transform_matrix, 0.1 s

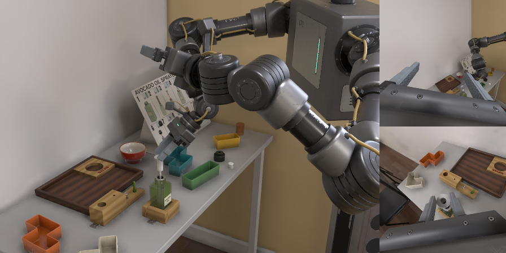R 543 -92 973, 70 12 -70, 16 -99 0, 33. L 538 248 1374, 35 -93 -7, -86 -29 -41, 110. Camera 624 1218 1646, -12 -91 -40, -99 13 1
right matrix: 0.691 0.165 0.704 0.543 0.117 -0.986 0.116 -0.092 0.714 0.002 -0.701 0.973; gripper: 0.033
left matrix: -0.362 -0.863 0.351 0.538 -0.204 -0.294 -0.934 0.248 0.909 -0.410 -0.070 1.374; gripper: 0.110

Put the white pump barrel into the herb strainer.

right matrix: 0.690 0.168 0.704 0.543 0.117 -0.986 0.120 -0.092 0.714 0.000 -0.700 0.947; gripper: 0.028
